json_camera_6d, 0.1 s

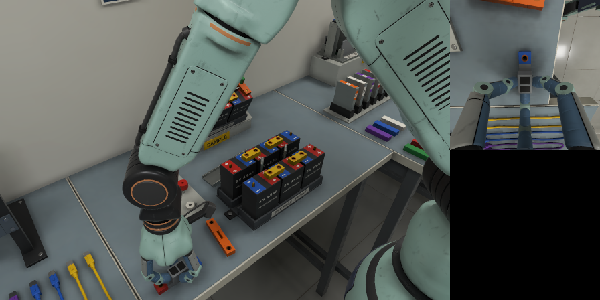R -98 231 607, 1 78 62, 12 62 -78, 21, tips 0 -21 146, 18 10 146, -12 7 146. Base. Camera 584, -1 -79 -62
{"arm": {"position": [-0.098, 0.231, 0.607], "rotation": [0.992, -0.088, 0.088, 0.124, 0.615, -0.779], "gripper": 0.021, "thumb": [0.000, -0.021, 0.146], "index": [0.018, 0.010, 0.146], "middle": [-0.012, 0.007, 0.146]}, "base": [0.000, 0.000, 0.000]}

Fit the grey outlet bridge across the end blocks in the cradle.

{"arm": {"position": [-0.096, 0.218, 0.600], "rotation": [0.995, -0.075, 0.071, 0.102, 0.617, -0.780], "gripper": 0.005, "thumb": [0.000, -0.012, 0.143], "index": [0.006, 0.003, 0.141], "middle": [-0.003, 0.002, 0.141]}, "base": [0.000, 0.000, 0.000]}
